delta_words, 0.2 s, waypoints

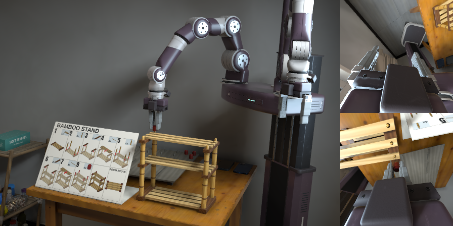R -46 404 1745, 0 100 1, -93 0 37, 20. L 432 269 1394, 0 100 -1, -45 1 89, 94. Base. Camera 695, 1 19 98, 100 -5 0

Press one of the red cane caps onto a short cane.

R down 8 tipaway 0 close 19 L right 0 tipaway 0 B500500500
